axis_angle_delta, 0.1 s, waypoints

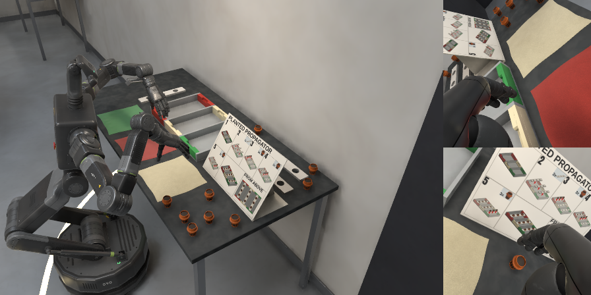R 392 -349 212, 0 0 -100, 100 0 0, 96, tips 15 -12 123, 21 106 124, 4 106 125, -13 107 122, -28 104 102. L 432 124 155, 9 -1 -100, -20 98 -3, 96, tips 15 12 123, 21 -106 124, 4 -106 125, -13 -107 122, -28 -104 102. Base. Camera 140 -1580 1157, 29 76 -59, 93 -36 1

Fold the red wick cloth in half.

right position: 0.0 0.0 0.0; rotation: -0.72 -0.69 0.00 0.1
left position: -1.6 0.3 -0.2; rotation: 0.09 1.00 -0.01 4.4; thumb: 0.0 0.0 0.0
